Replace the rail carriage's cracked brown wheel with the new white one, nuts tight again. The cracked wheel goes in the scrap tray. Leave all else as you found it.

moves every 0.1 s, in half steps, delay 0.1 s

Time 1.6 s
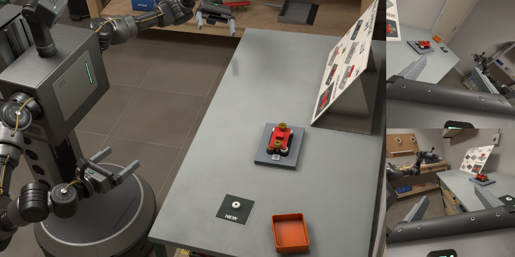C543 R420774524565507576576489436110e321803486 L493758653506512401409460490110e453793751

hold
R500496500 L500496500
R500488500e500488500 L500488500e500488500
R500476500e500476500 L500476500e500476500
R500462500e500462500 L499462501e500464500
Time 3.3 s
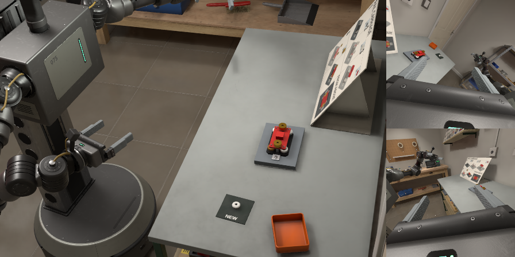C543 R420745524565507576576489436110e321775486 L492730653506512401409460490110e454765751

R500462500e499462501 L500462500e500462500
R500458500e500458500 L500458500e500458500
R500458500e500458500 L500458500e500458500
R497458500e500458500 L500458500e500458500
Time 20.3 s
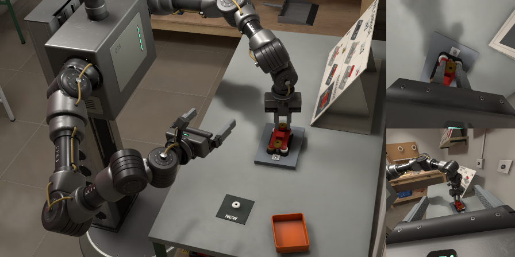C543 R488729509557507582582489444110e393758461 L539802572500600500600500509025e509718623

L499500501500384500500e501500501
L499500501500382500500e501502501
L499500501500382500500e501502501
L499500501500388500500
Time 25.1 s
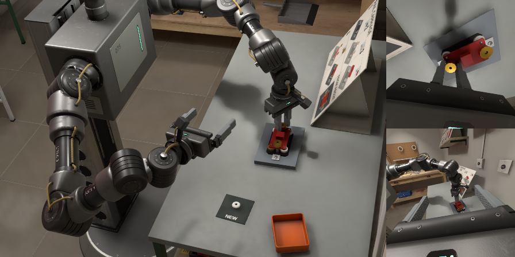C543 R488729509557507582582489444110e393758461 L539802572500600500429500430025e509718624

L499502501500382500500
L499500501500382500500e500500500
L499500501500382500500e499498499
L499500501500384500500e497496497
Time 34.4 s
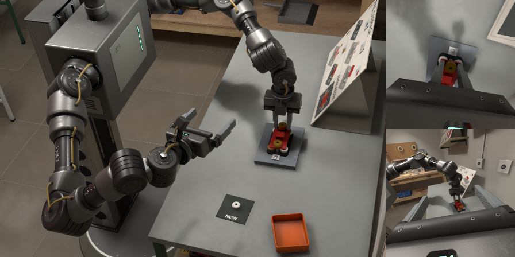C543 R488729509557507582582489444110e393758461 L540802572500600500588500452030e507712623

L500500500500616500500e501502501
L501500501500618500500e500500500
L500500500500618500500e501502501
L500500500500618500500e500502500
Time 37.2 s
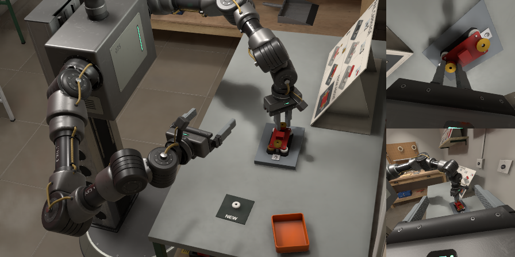C543 R488729509557507582582489444110e393758461 L539802572500600500416500445025e509717624

L499502501500384500500e499498499
L499500501500382500500e500500500
L499500501500384500500e500500500
L499500501500382500500e501504501
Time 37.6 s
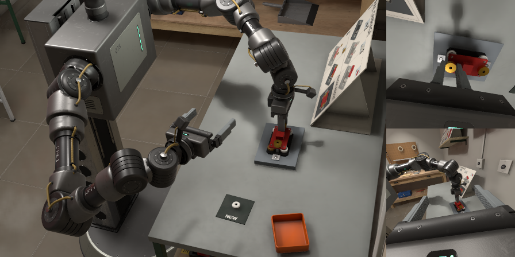C543 R488729509557507582582489444110e393758461 L540802572500600500483500402025e509717623

L499500501500384500500e500502500
L499500501499382501500e501500501
L499500501500384500500e501496504
L499500501500382500500e500500500
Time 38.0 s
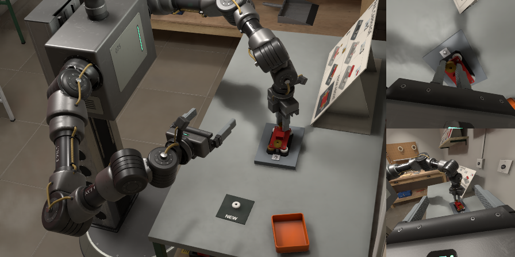C543 R488729509557507582582489444110e393758461 L539802572500600500560500420025e509717624

L499500501500384500500e500500500
L500500500500384500500e500502500
L500500500500382500500e500500500
L500500500500382500500e500500500
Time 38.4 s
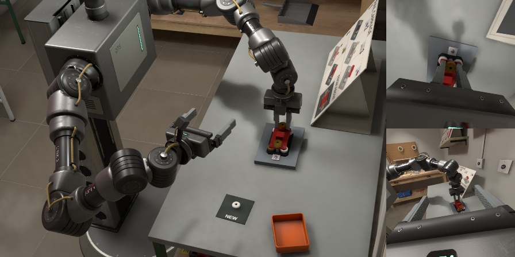C543 R488729509557507582582489444110e393758461 L539802572500600500599500489025e509717623

L500500500500384500500e500500500
L500500500500382500500e501498504
L500500500500382500500
L500500500500382500500e501504501
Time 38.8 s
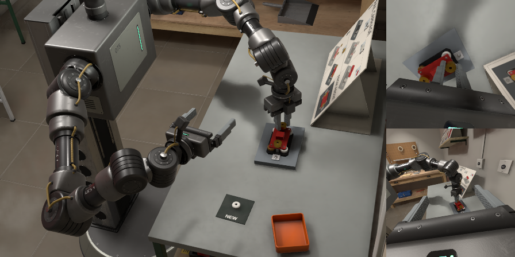C543 R488729509557507582582489444110e393758461 L539802572500600500576500565025e509718623

L500500500500392500500
L501498501500428500500
L500496500500470500500
hold
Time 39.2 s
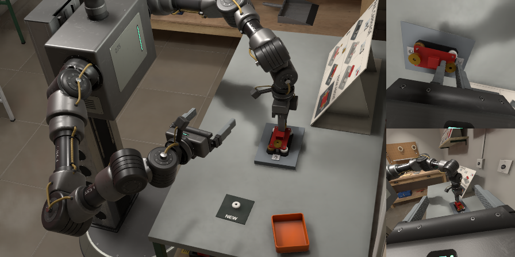C543 R488729509557507582582489444110e393758461 L539801572500600500525500597025e509719623

L500496500
hold
hold
hold
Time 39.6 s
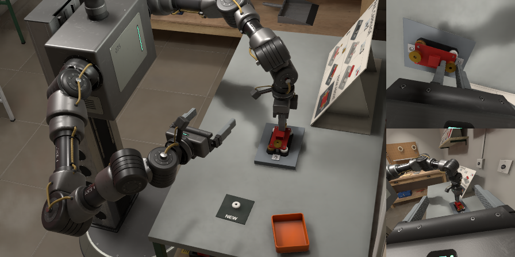C543 R488729509557507582582489444110e393758461 L539801572500600500524500597025e509719623

R505506506501500510460 L500482500
R511516512503502521460 L498466504500502500500
R520528520506504537460 L492458518500512500500e508452530
R525538528507508553460 L481468539500526500500e521442559
R535548536510514569460 L468484566500542500500
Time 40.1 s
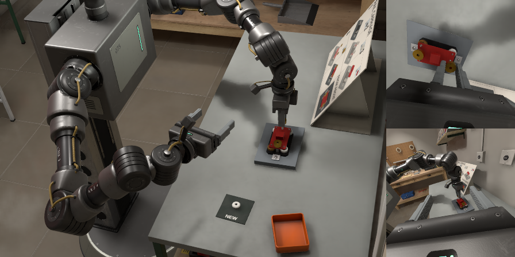C543 R491733512556515581582506443074e398756462 L538795574500600500529499596025e510711629

R540558542511520581470 L459500586499556501500
R546562545511526584500e572468508 L454508595500564503500
R544562543510530583500e565452506 L452510594501566501500
R542562541508536581500e560442508 L451514592501568501500
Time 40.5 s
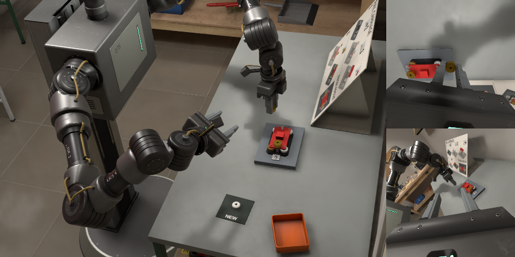C543 R499745520553539576557550435040e412750463 L530795590501600500563500577025e517705649

R539560538508540578500e562432509 L454522584501566501500
R540562539506546578500e564432518 L467546565501560501500
R542562541503550575500e574432525 L482568537500550500500
R543562539502554571500e576430531 L493574517500538500500
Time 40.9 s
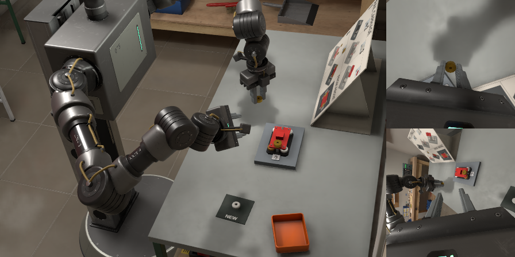C543 R507757528544563564503571429040e425737467 L522801605500600500590500543025e520708660

R542560535499558568500e580432541 L498564504500526500500e512550495
R541558536498564566500e582428553 L499546499500514500500e509538495
R538558539495566561500e586436563 L500530500
R538558539491568556500e588440574 L501512501
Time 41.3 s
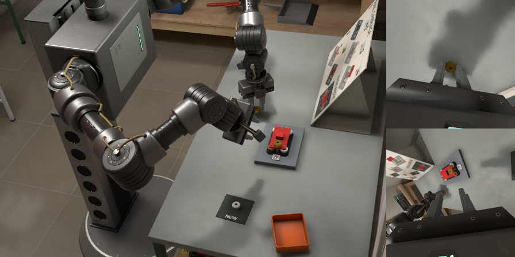C543 R516770536533581548444558441040e442723477 L522813606500600500596500528025e522715660

R538558539490572555500e590440588 L499504501500500500510
R539558538486574550500e588444601
R541556536483576544500e586448617
R539556538481578541500e585462631
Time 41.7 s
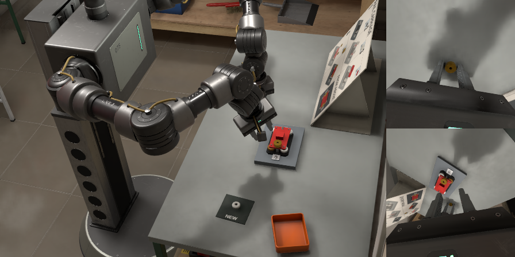C543 R523781544519594528406526476040e460712497 L522815606500600500596500528035e522715659

R538552536478578536500e579474642
R532546533479570527500e566488637
R527538527480556520500e549500620
R518524517487538512500e532504587
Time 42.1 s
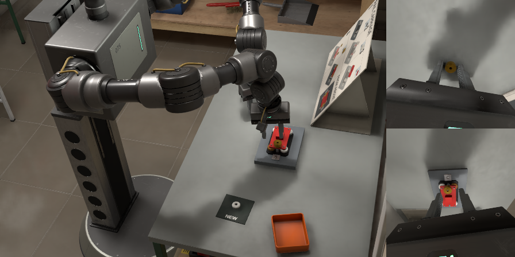C543 R531792550505600508403503524040e473709524 L522815606500600500596500528035e522715659

R511514509493522507500
R507508505494514503500
R504508504494512503500
R504506504
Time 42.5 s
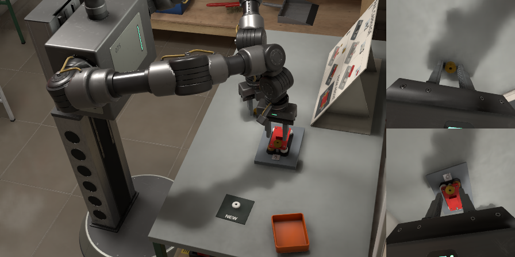C543 R533794552501600501408500539040e476711532 L521814606500600500596500528035e522715659

hold
hold
R497500500500500500500
hold
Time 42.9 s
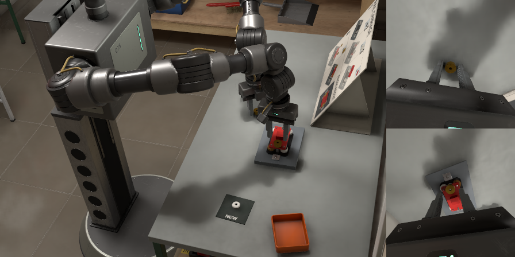C543 R533795553500600500409500541040e476711533 L522814606500600500596500528035e522715659

hold
hold
R500518497500506500493 L500476500
R499534496500512500500 L501454499499506499500
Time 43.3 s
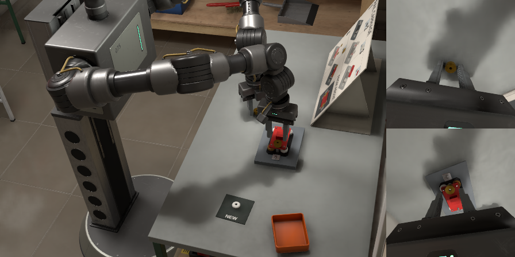C543 R533795553500600500409500542040e476712533 L522814606500600500596500528035e522714660

R499540496500510500500 L505446493495530488500
R499530499 L509456489493554480515
R500516500500502500500 L511466485493570471500
R500506500500500500483 L511474485496576469500e490464504
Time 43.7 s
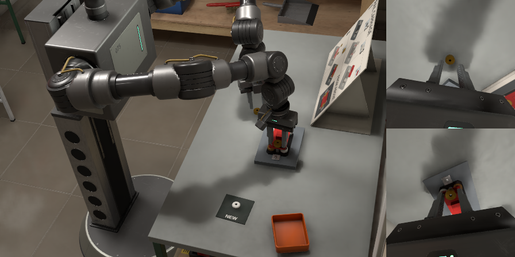C543 R533802552500600500412500547033e477717532 L523805604509599495600491504043e521707662

R500500500500500500500e500494503 L511478485499578466500e490466501
L512480484502576463500e492472500
L512480484505576461500e492476494
L514480485509574459500
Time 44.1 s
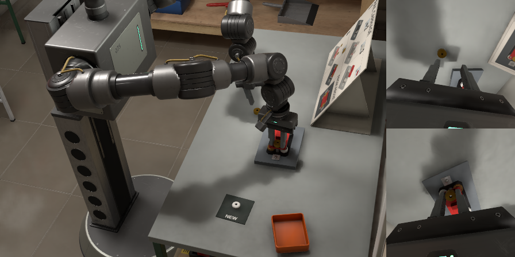C543 R533803552500600500412500547024e477716533 L525800601528595485582468453050e519701661

L511478485514572458500
L511478485517570456500
L511476485520568453500
L511478485523564450500
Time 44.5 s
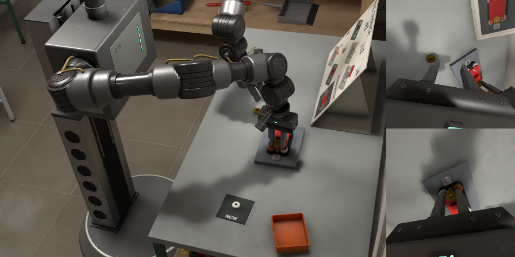C543 R533803552500600500412500547024e477716533 L528796598545586476537457418050e517698658

L511478485527562449500e485484462
L511478485530560449500e484484461
L511476485531556448500e483486457
L509478486531552448500e483494451
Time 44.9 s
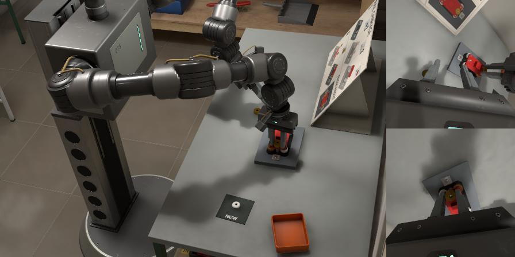C543 R533803552500600500412500547024e477716533 L530791595561573468484471406050e514695650

L506482489526540458500
L505486493520528469500
L503490495514516480500
L502494496509510486500
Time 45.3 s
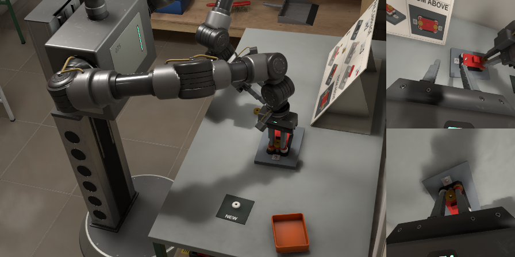C543 R533803552500600500412500547024e477716533 L531788593570561462455496411050e511695643

hold
hold
hold
R500500500500458500500
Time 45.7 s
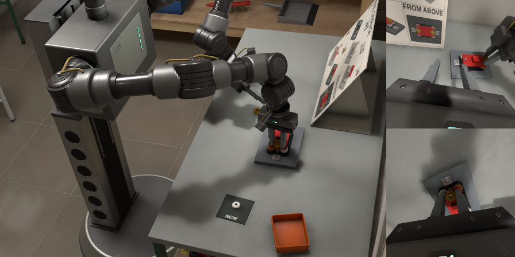C543 R533803552500600500412500547024e477716533 L532787593571559462452500412050e511695641

R500500500500414500500
R500500500500390500500
R499500501500390500500
R499500501500390500500
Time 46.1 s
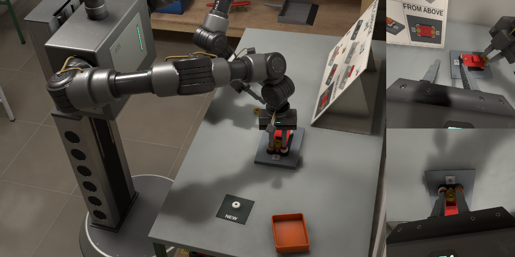C543 R533803552500600500400500492024e476712534 L532787593571559462452500412050e511695641

R497500500500390500500e500494503
R497500500500390500500
R497500500501388501500e500500500
R497500500501388501500e501502501
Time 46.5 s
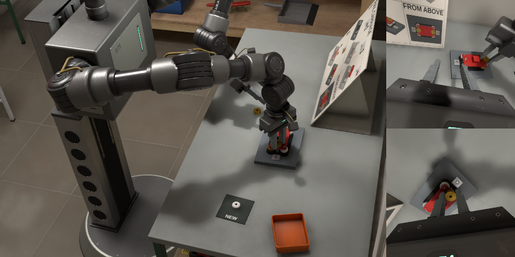C543 R534802552500600500434500425024e476710535 L532788593571559462453500412050e511695641

R497500500500390500500e501504499
R497500500500390500500e500500500
R497500500500390500500e500500500
R497500500500390500500e501500501
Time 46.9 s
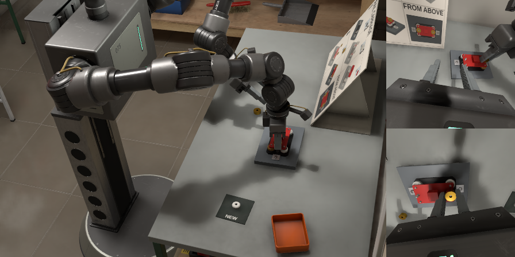C543 R534802552500600500505500400024e476711535 L532788593571559462453500412050e511695641

R496500498500390500500e500500497
R496500498500390500500e501498501
R497500497499388501500e500504500
R497500497499390501500e501504501
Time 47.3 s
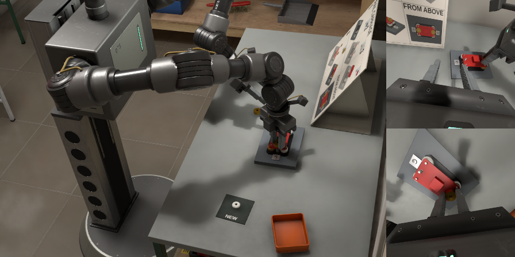C543 R534802553500600500573500432024e476711535 L532787593571559462453500412050e511695641

R497500497500390500500e501500501
R497500497501390501500e500496503
R497500497500390500500 L500500500
R499500499499392501500
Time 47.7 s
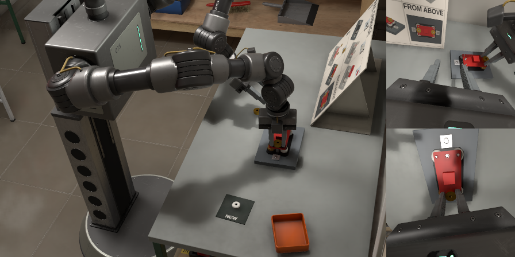C543 R533802553500600500600500502024e476710535 L532787593571559462453500412050e511695642

R499500499499398501500
R499500499500434500500
R500500497500472500500
hold
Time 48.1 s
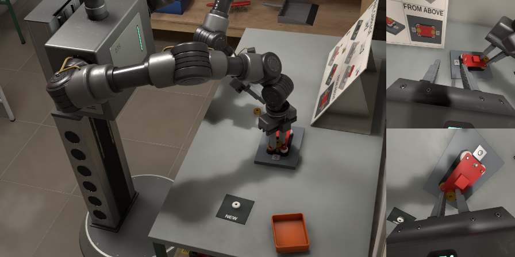C543 R533802553500600500582500557024e475706537 L532787593571559462453500412050e511695642

R500500497500500500500
hold
hold
R500500497500546500510
R500500497500592500506
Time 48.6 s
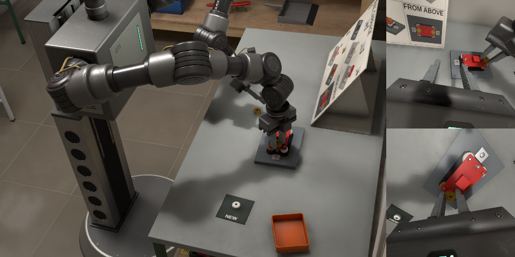C543 R533802553500600500583500556024e475707537 L532787593571559462453500412050e511695642

R500500497500616500500
R500500500500618500500
R499500501499618501500
R499500501499618501500
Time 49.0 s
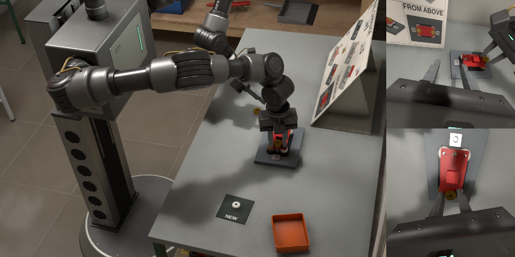C543 R533802552500600500598500481030e476712534 L532787593571559462452500412050e511695642

R500500500500618500500
R500500500499616499500
R500500500499618499500e503510500
R499500501500618500500e501502501
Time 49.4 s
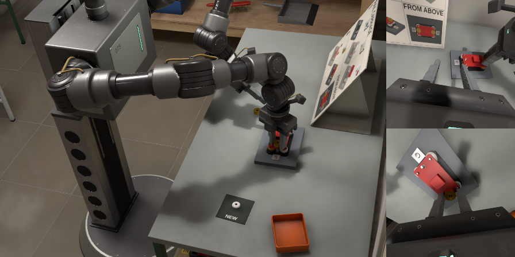C543 R533803552500600500553500415030e477717533 L532787593571559462453500412050e511695642

R499498501500618500500e500498500
R500500500500618500500e500500500
R500500500500618500500e500500500
R500500500500618500500e501502501
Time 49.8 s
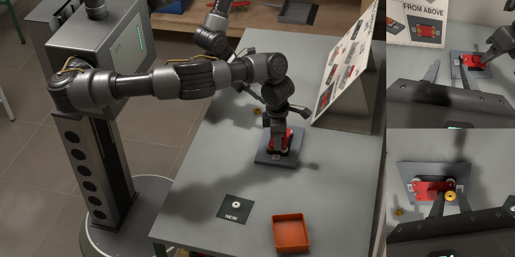C543 R533803552500600500474500403030e477716533 L532787593571559462453500412050e511695642

R500500500500618500500e501502501
R500500500499616499500e501502501
R499500501499618499500e501500501
R499500501500618500500e500500500
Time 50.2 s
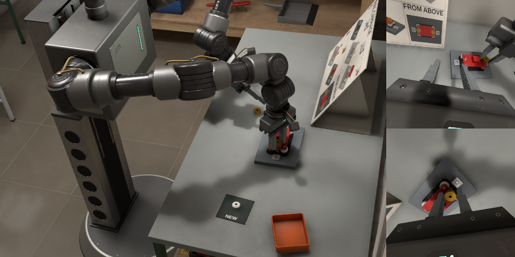C543 R533803552500600500412500453030e477717533 L532787593571559462453500412050e511695642

R500500500500618500500e500498503
R500500500500618500500e501500504
R500498500500618500500e501496504
R500498500500618500500e500498500
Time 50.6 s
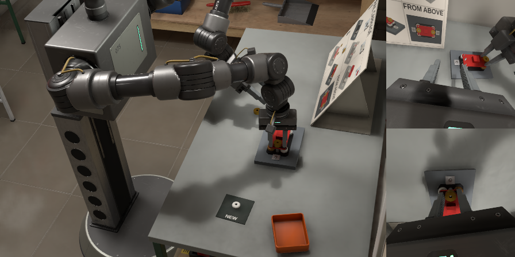C543 R533803552500600500406500533030e477716533 L532787593571559462453500412050e511695642

R500500500500616500500e500502500
R500500500500618500500e500504500
R500500500500618500500e500502500
R500498500500618500500e500500500
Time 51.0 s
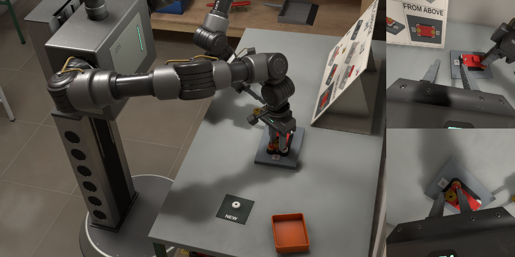C543 R533803552500600500459500591030e477717533 L532787593571559462453500412050e511695642

R499500501500618500500e500504497
R499500501500602500491
R500500500500528500500
R500500500500444500500
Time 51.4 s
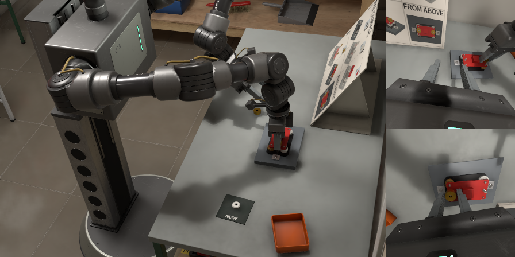C543 R533802552500600500531500595029e477718533 L532787593571559462453500412050e511695642

R500500500500394500500
R500500500500382500500e495470507
R500500500500382500500
R500500500500382500500
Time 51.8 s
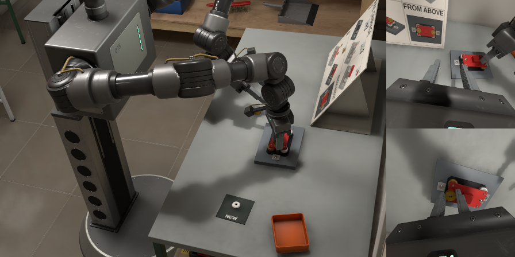C543 R533802552500600500462500593025e476713534 L532787593571559462453500412050e511695642

R499500499500382500500e498486504
R500500500500382500500e500494503
R500500500500382500500e501498504
R500500500500380500500e500500500
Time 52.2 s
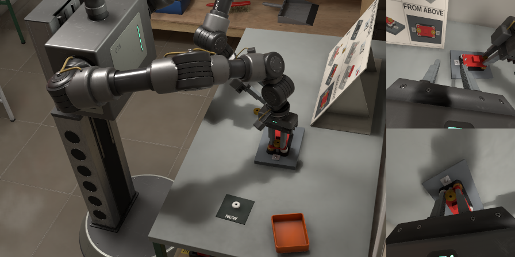C543 R533802552500600500407500536025e476711535 L532787593571559462453500412050e511695642

R500500500500382500500e500502500
R500500500500384500500e499502496
R500500500500382500500
R499500499500382500500e500498500
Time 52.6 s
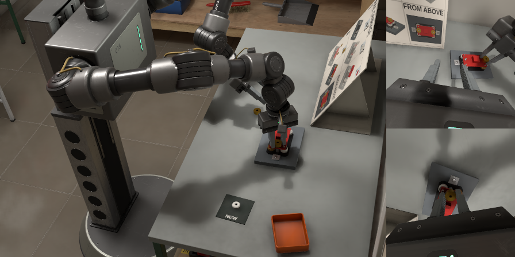C543 R533802552500600500410500456025e476711535 L532787593571559462453500412050e511695642

R499500499500382500500e500502497
R499500499500384500500e501504499
R499500499500384500500e501500501
R499500499500384500500e501502501
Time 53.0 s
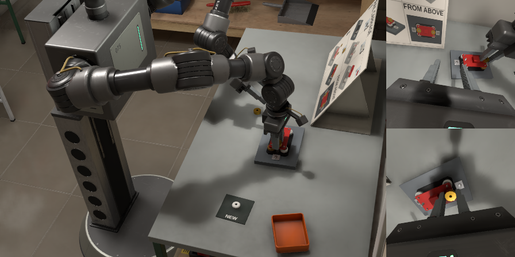C543 R533802552500600500471500404025e476711535 L532787593571559462453500412050e511695642

R499500499500382500500e501500501
R499500499500380500500e501500501
R499500499500382500500e501500501
R499500499500382500500e501502501
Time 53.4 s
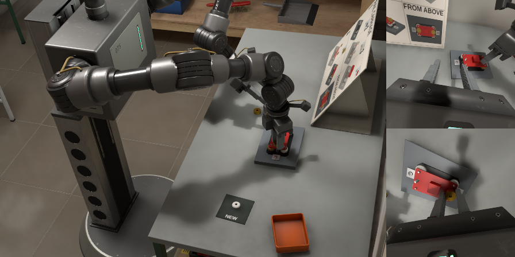C543 R533802552500600500551500414025e476711535 L532787593571559462453500412050e511695642

R499500499500382500500e503502503
R499500499500382500500e501500501
R499500499500382500500e501500501
R499500499499382501500
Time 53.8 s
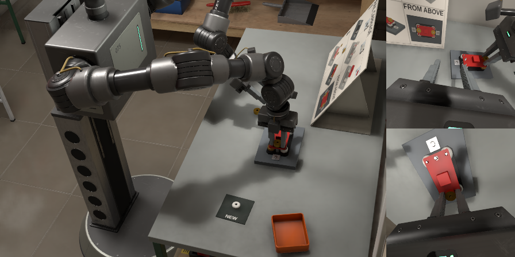C543 R533802552500600500597500478025e476711534 L532787593571559462453500412050e511695642

R499500499499382501500e498486510
R499500499500390500500
R499500499501428501500
hold
